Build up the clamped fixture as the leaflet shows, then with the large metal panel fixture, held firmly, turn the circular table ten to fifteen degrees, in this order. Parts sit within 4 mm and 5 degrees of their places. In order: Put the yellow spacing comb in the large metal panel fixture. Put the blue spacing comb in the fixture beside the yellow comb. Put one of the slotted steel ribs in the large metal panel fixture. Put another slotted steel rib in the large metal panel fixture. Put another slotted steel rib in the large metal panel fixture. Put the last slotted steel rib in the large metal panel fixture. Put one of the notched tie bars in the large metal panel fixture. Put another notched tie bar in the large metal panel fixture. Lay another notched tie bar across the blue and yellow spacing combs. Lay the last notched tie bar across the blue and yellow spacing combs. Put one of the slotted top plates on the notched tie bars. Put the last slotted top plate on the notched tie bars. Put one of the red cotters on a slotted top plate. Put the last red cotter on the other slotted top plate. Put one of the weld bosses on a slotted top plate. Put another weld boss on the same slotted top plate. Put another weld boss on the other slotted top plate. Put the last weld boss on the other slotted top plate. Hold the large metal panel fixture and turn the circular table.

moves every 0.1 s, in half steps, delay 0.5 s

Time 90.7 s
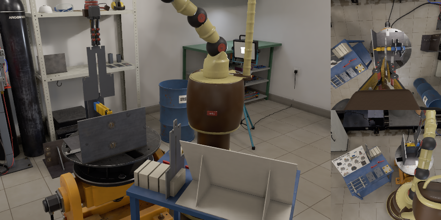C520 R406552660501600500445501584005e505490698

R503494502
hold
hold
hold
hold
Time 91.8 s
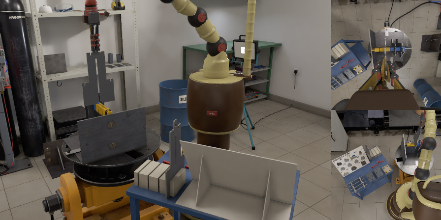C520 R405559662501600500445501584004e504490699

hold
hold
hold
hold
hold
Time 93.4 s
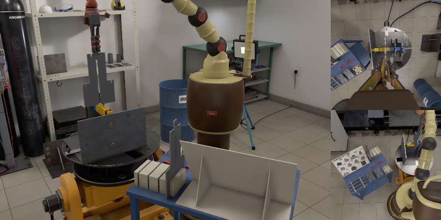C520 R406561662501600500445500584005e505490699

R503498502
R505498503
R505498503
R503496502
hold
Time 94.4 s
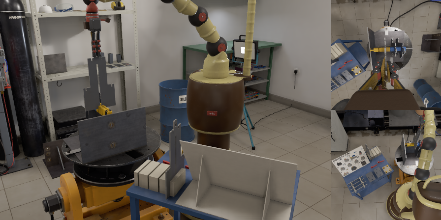C520 R406566662501600501445500584004e505490699

R503514502
R503536502
R505554503
R503566502
R503566502
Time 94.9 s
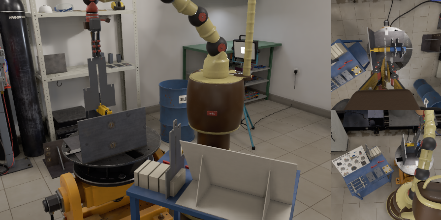C520 R406566662501600501445500584004e505490699

R503564502
R505564503
R503566502
R503566502
R503566502
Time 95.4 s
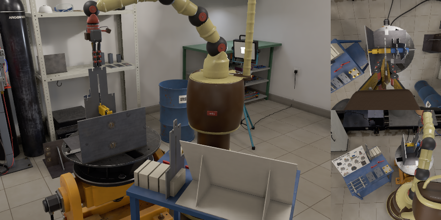C520 R406582662501600501446500584005e504492699

R503564502
R504564500
R504560500
R503546502
R503532502
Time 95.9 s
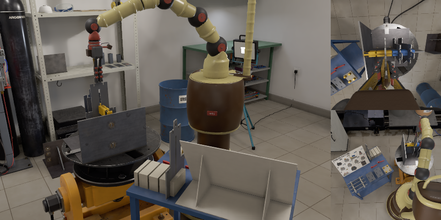C520 R406603662501600501446500584005e500498697

R503514502
R503504502
R502498501
R503496502
R503492502
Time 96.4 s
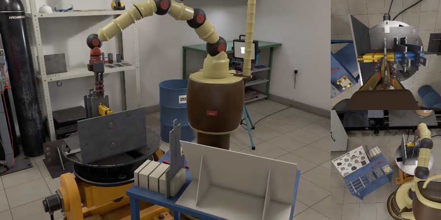C520 R406622662501600501446500584005e496505695

hold
hold
R502500501500500500518
hold
hold
hold
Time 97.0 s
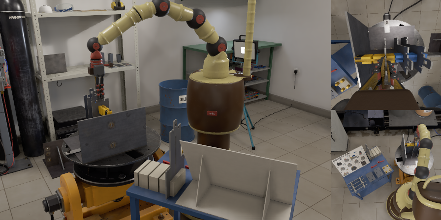C520 R406625662500600501446500584004e495508695

hold
R505498503
hold
hold
hold
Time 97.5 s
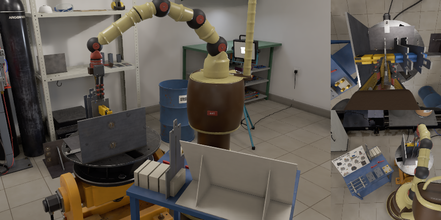C520 R406625662500600501446500584010e494508695

hold
hold
hold
R502496501
hold
hold
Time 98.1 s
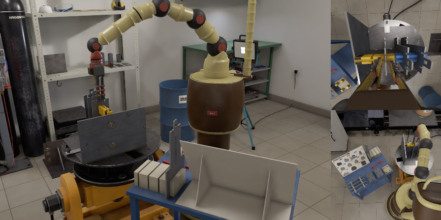C520 R406626662500600501446500584024e494508695

hold
R502484501
R502470501
R502448501
R506434501
R512414491
R524404475
R543404451
R561412429501496498500
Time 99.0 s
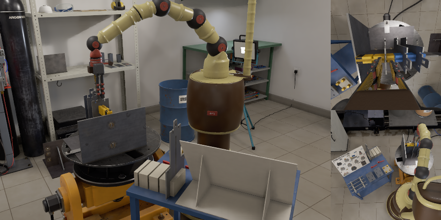C520 R406622662500600501446500584024e495507695

R574426411501492498500
R578442405498490499500
R583458400498488499500
R584466399498486499500
R585478397501484498500
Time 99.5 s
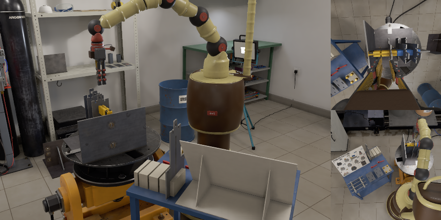C520 R412600654500600501445500584024e502497695

R585486397500484500500
R586494395498484499500
R586498395498484499500
R585504397498484499500
R586508395498484499500
